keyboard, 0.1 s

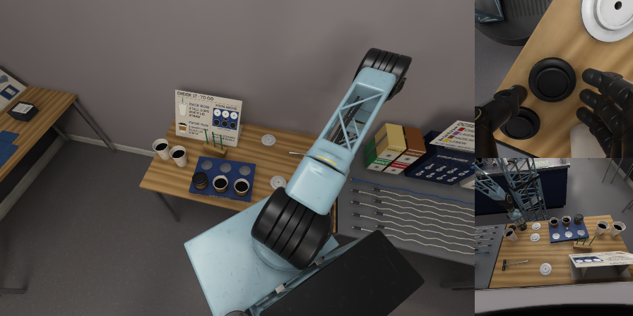R 341 1113 403, -2 100 3, -34 -4 94, 71, tips 0 -48 176, 30 45 178, 0 46 178, -30 45 178. Base. Camera 1176, 0 84 54, 100 0 0

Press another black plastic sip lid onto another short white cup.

> f1 x1
